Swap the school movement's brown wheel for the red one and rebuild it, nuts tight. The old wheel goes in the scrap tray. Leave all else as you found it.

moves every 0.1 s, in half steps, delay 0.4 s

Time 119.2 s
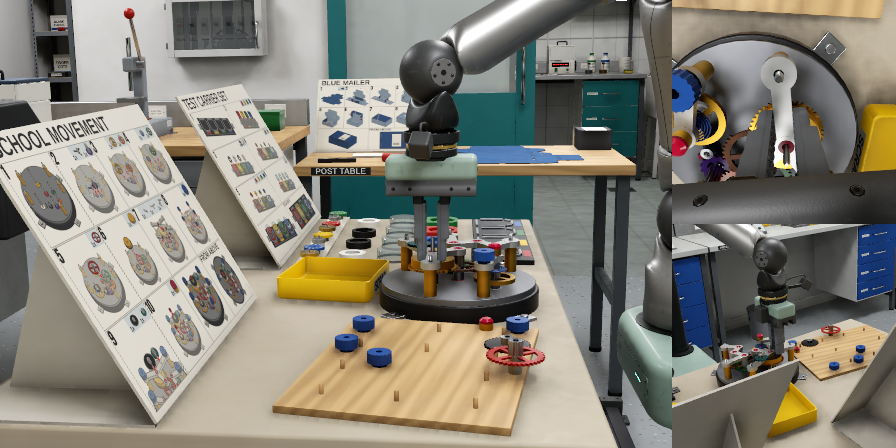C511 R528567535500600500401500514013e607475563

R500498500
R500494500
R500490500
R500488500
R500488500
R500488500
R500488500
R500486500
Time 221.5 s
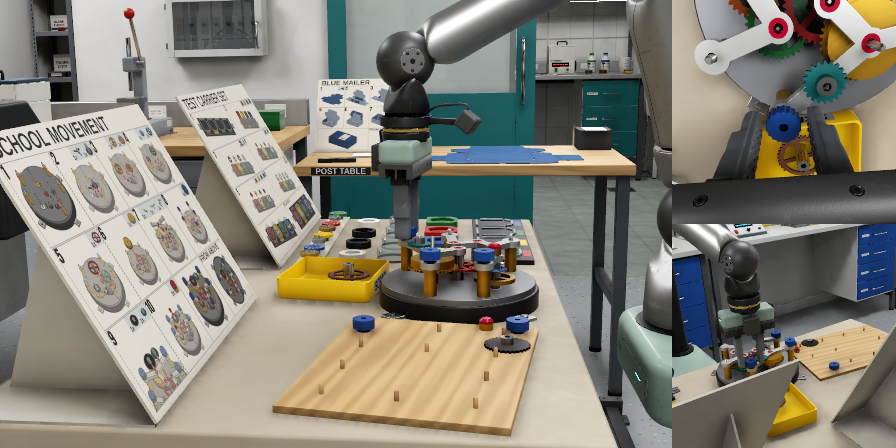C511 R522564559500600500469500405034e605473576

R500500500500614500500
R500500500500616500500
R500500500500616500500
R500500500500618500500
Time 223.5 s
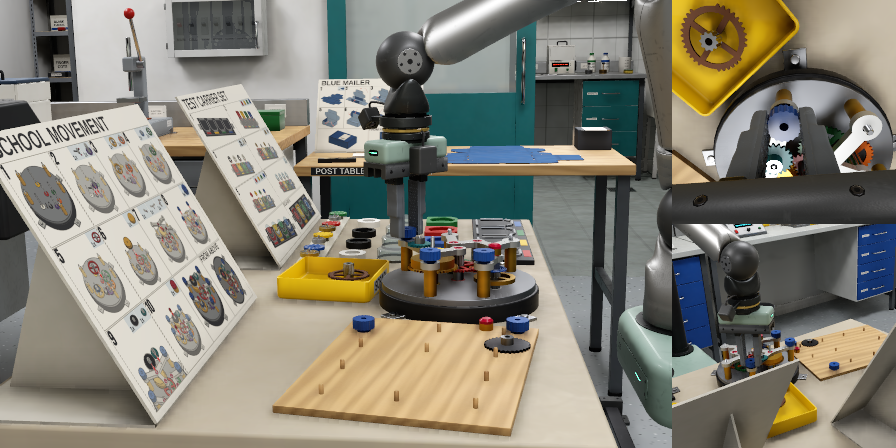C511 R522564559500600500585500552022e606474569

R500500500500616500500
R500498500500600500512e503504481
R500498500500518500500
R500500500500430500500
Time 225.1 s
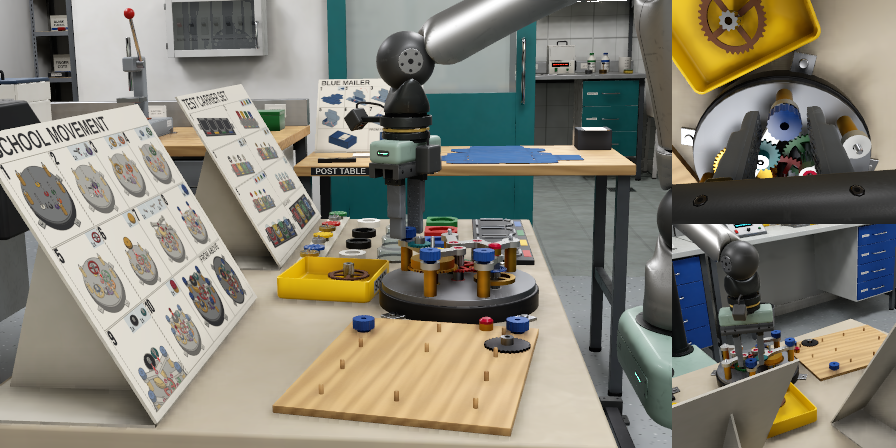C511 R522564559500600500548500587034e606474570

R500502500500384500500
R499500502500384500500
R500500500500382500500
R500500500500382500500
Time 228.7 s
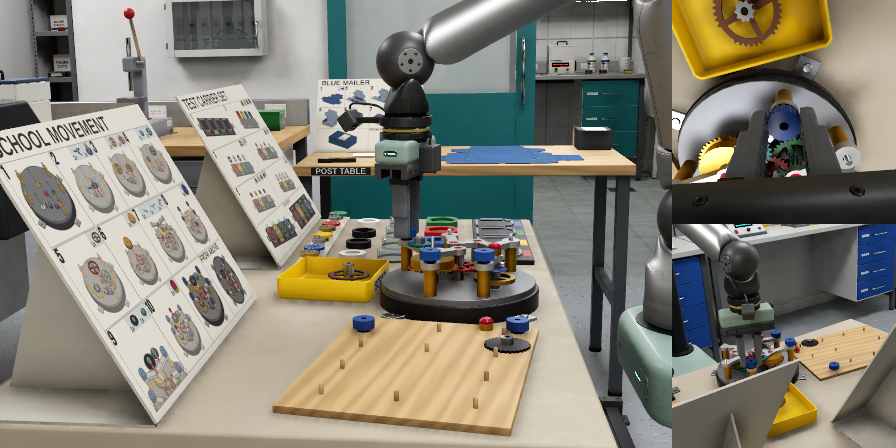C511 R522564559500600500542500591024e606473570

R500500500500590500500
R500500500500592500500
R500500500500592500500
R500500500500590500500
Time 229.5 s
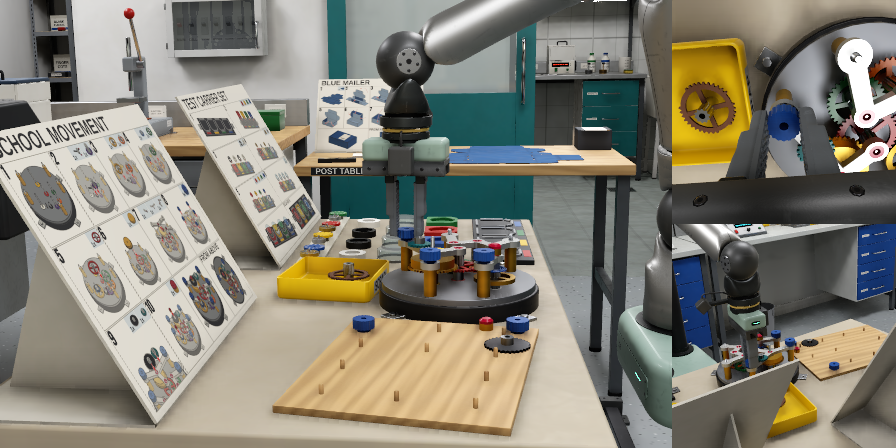C511 R522564559500600500594500467022e607474566

hold
hold
R500500500500530500500
R500500500500560500500
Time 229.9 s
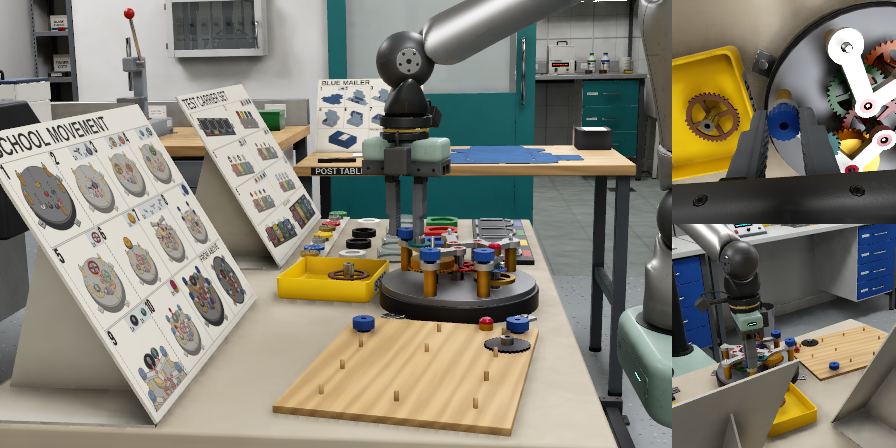C511 R522564559500600500592500462022e607474566

R500500500500574500500
R500500500500578500500
R500500500500578500500
R500500500500572500510
R500500500500546500500
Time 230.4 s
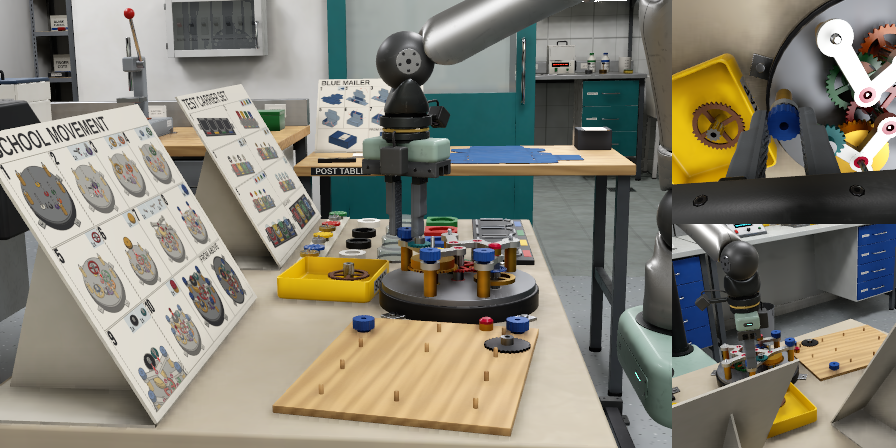C511 R522564559500600500583500444023e607474566

Re501502489
hold
hold
hold
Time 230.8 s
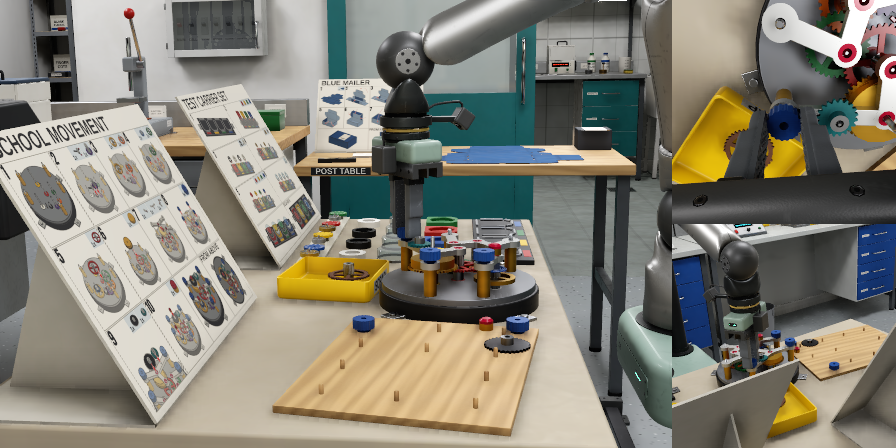C511 R522564559500600500540500408029e607474564

R500486500500496500500
R501472498500486500500
R505470491500454500500
R511476479500418500500
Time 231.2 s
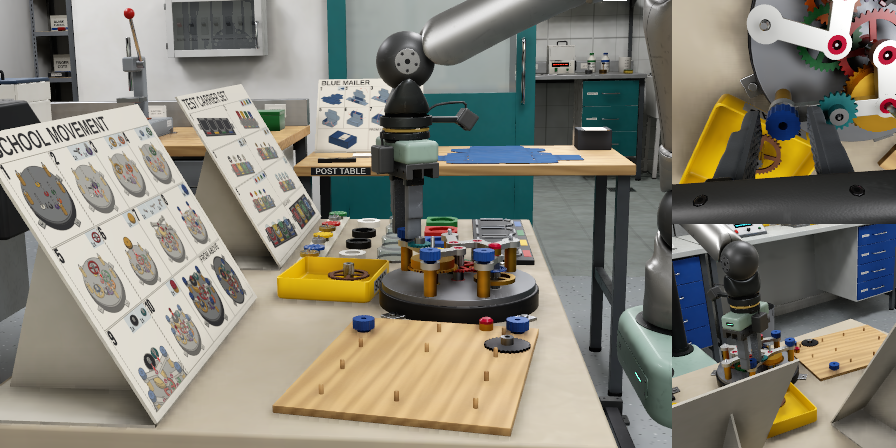C511 R522564559500600500533500406034e607475562

R518478464500402500500
R526480450500400500500
R532484438500400500500
R536488429500400500500
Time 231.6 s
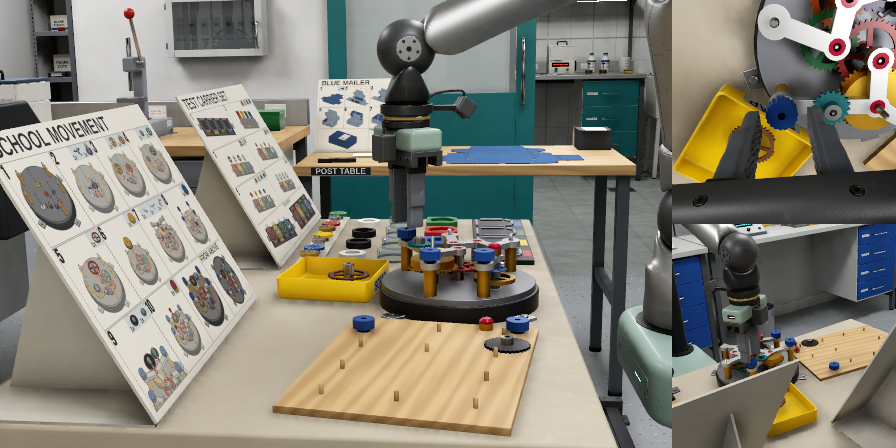C511 R522559558500600500549500413034e609474564

R541494420500400500500
R544498415501400498500
R545506413501400498500
R542514414500400500500
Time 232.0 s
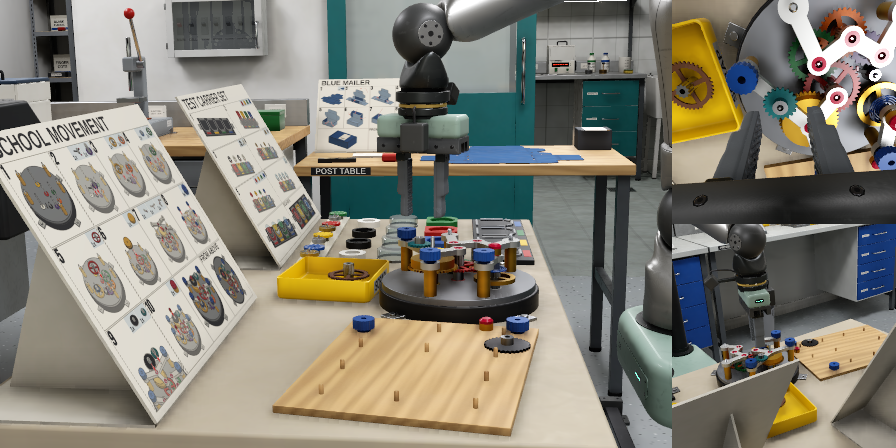C511 R527555550500600500592500461034e613472569

R542520418498402499500
R540528422498400499500
R536538431500400500500
R530546441500402500500e495508466
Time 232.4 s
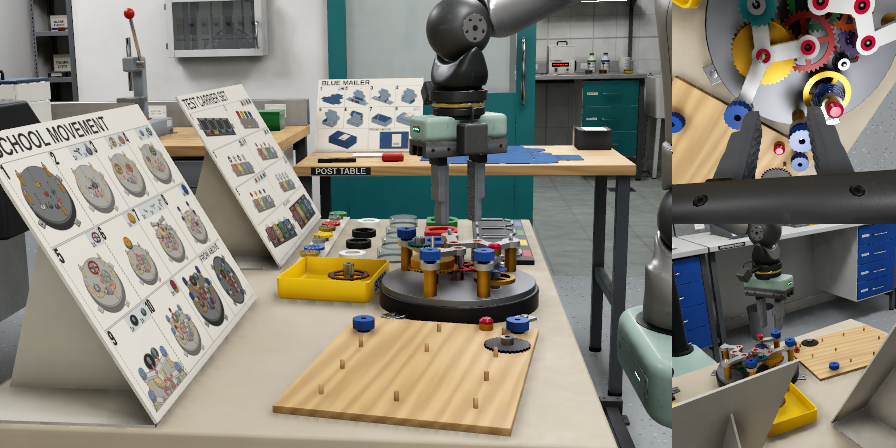C511 R536554532500600501593500536034e615472568

R524556454498404499500
R516560468498412499500
R507550486500434500500
R504534493500456500500
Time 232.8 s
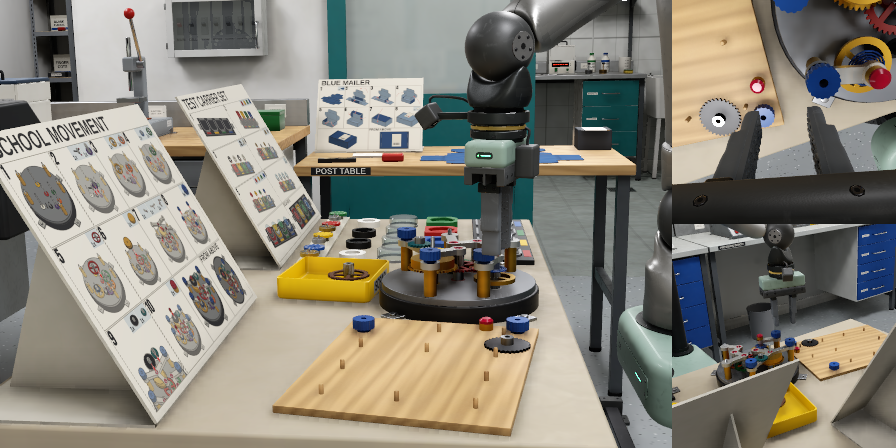C511 R546561512500600501533500595034e615473564

R501516498500478500500
R500506500
hold
hold
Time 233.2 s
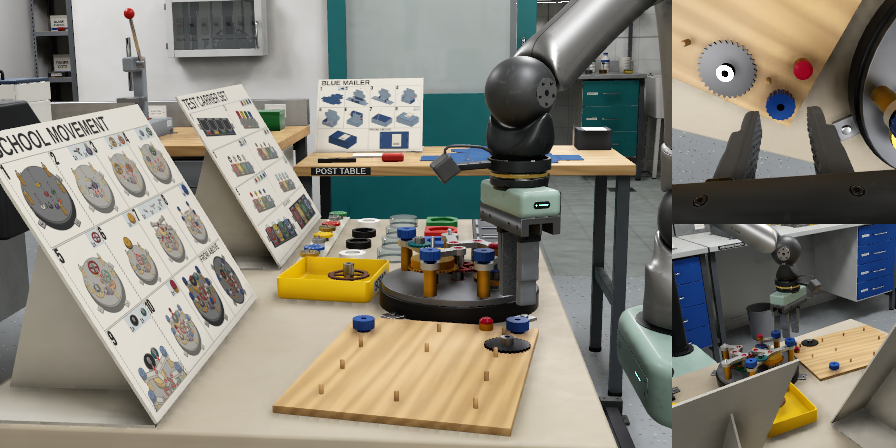C511 R550573505500600500470500595034e612475558

R500512500
R500522500
R498522499
R500514500
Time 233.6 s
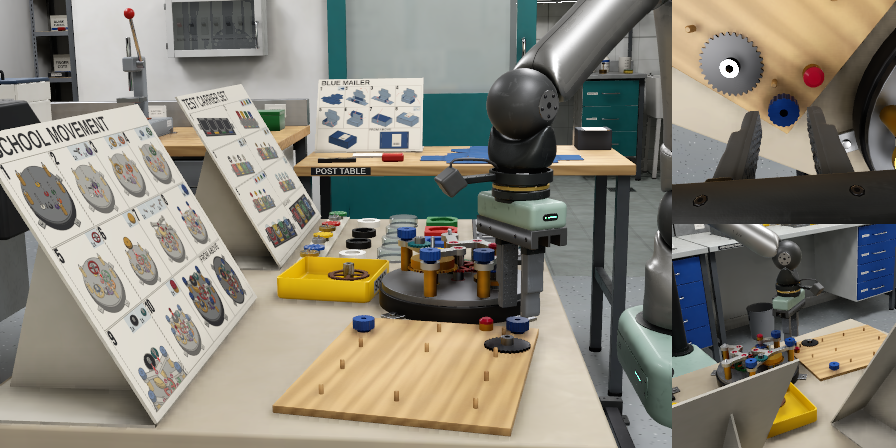C511 R550575504500600500460500592034e611475557

R500510500
R500506500
R500504500
hold
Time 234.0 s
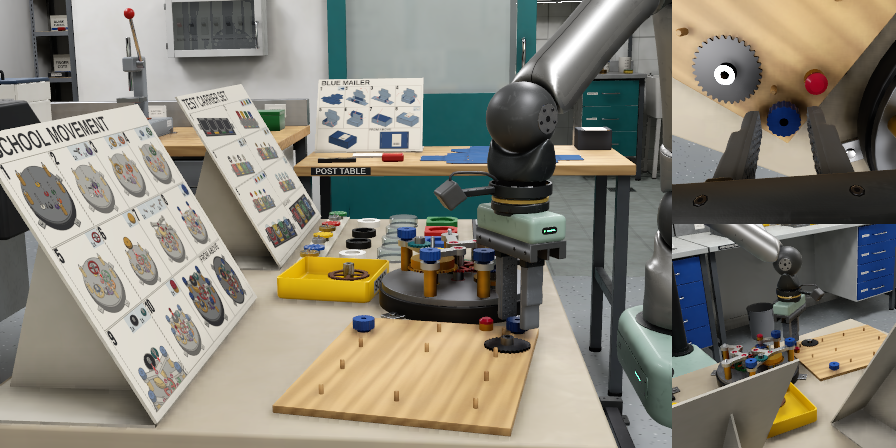C511 R550579504500600500461500592034e610476555

hold
R500500500500500500466
hold
hold
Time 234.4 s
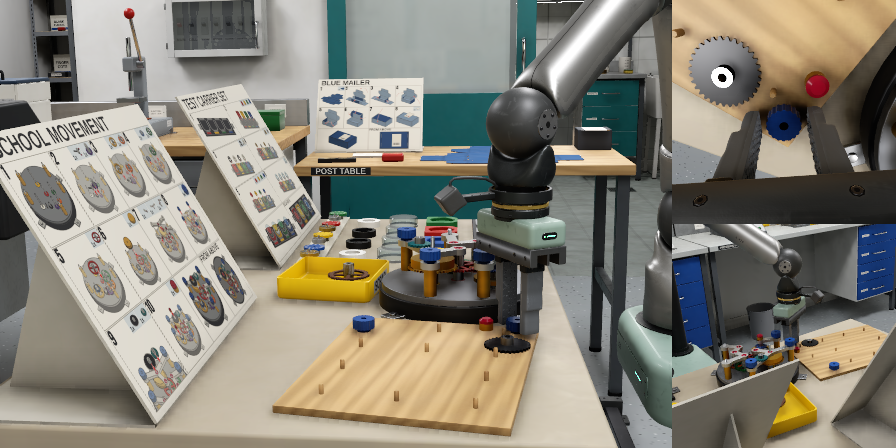C511 R550580504500600500461500592034e610476555

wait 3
R500484500500498500500
R499466502500492500500
R497442510500468500500
R494426520500442500500
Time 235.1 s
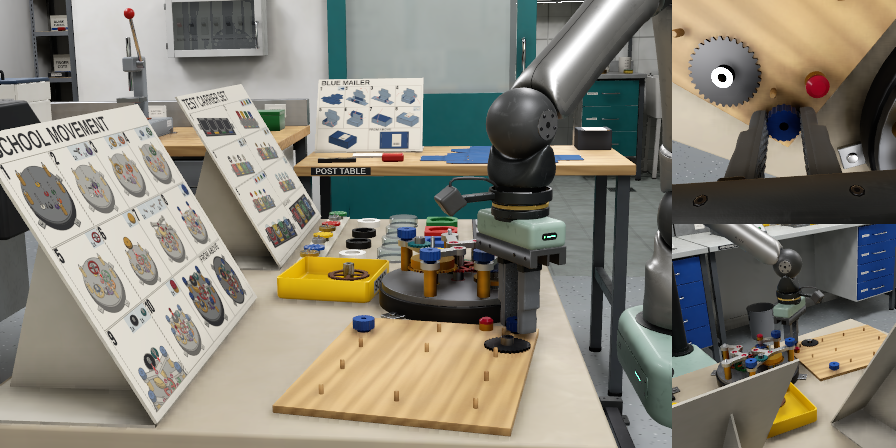C511 R550580504500600500461500592023e610476555

R492424541500426500500
R490432560500418500500
R485444578500416500500
R482460587501418498500
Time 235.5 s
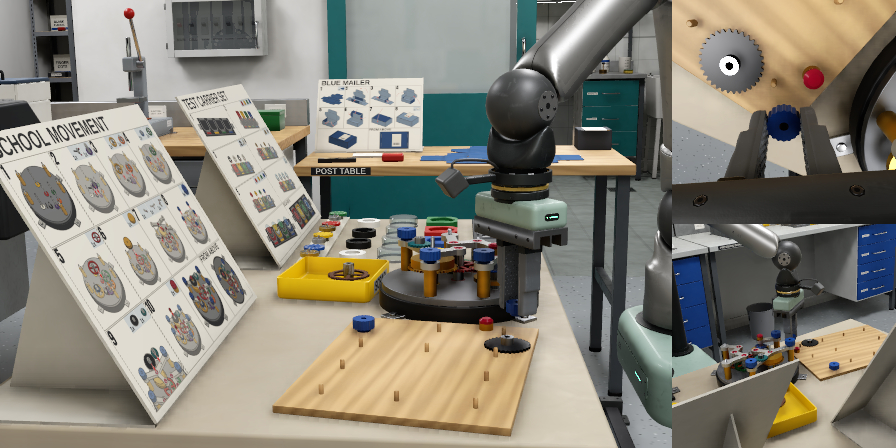C511 R550575505500600500455500589023e612475558

R479474593501422498500
R480484596500424500500
R482494596502424501500
R482502596502424501500
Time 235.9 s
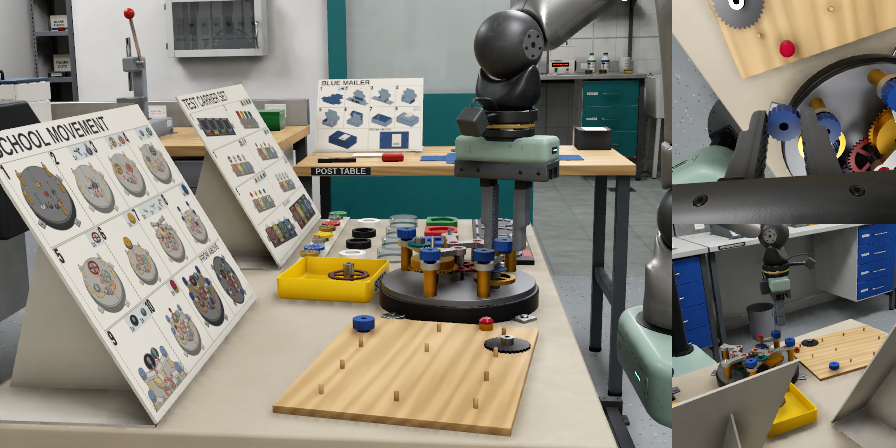C511 R548558518500600500410500543023e616471570

R479508597500420500500
R480514596500416500500
R484520584500414500500
R488522568502412501500
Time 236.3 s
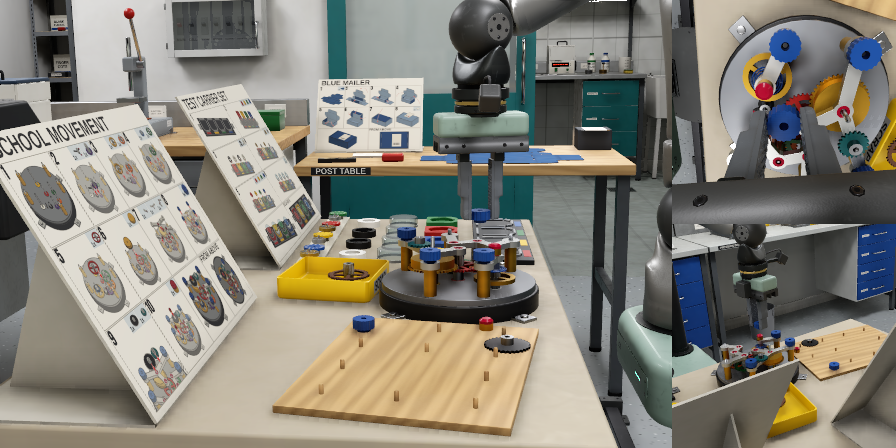C511 R543554539500600500401500486023e620470578

R491522545502420501500
R494522524500432500500
R497514510500460500500
hold
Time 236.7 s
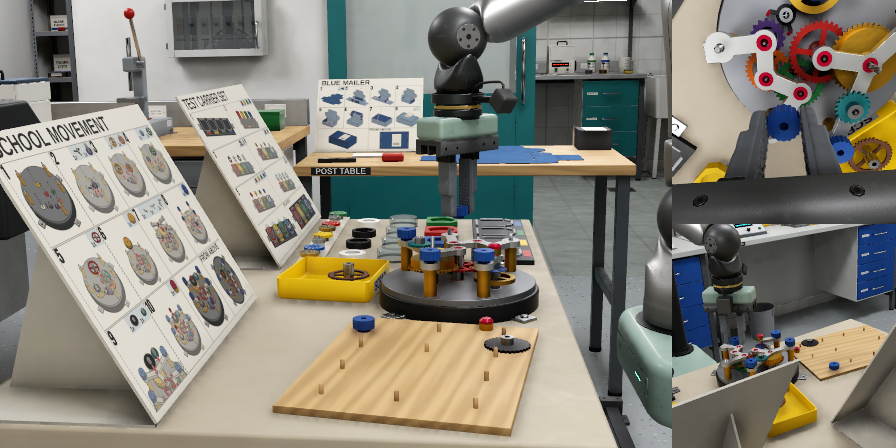C511 R539556557500600500423500436023e621469582

hold
hold
R500504500
R500510500
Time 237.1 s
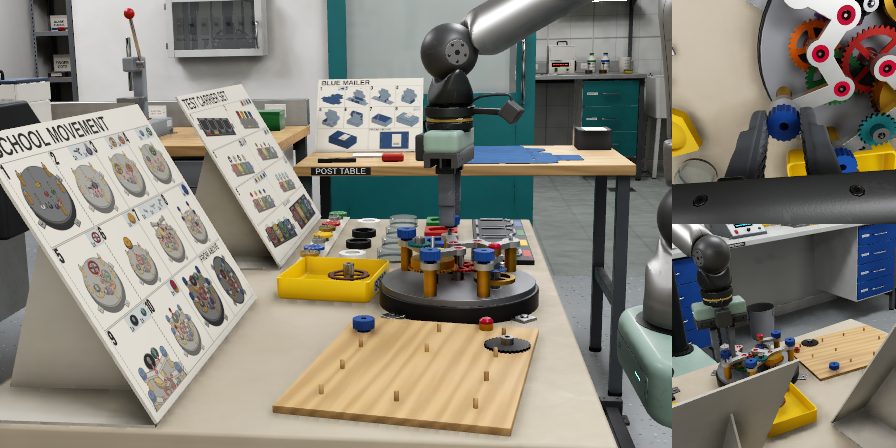C511 R537561566501600500468500405023e620470581

R500510500
R500508500499506502500
R500504500500548500500
R500502500500594500500
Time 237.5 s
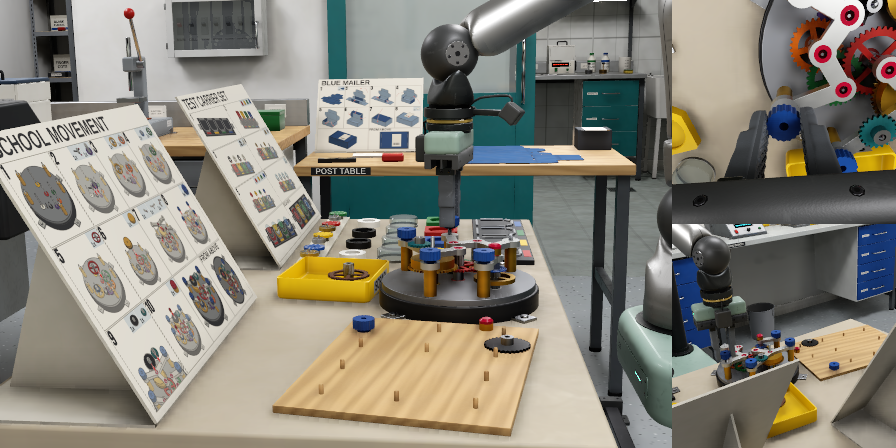C511 R537562566500600500470500405023e620470581

R500502500500614500500
R500502500500618500500
R500502500500618500500
R500502500500618500500
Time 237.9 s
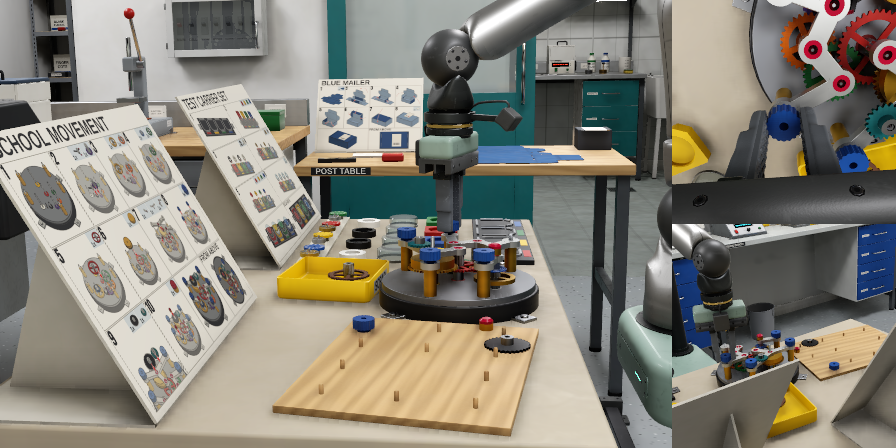C511 R537563566500600500446500416023e619470581

R500502500500616500500
R500502500500616500500
R500502500500618500500
R500502500500618500500
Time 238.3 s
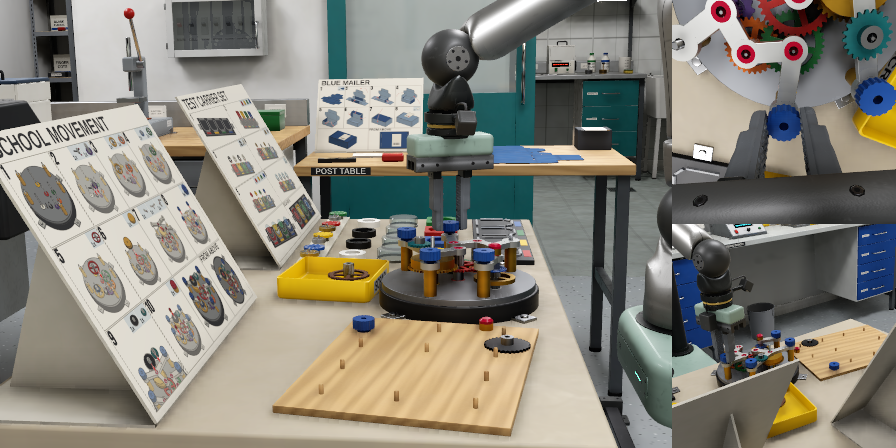C511 R537563566500600500401500489023e619470581

R500500500500618500500
R500500500500618500500
R500500500500618500500
R499500502500618500500
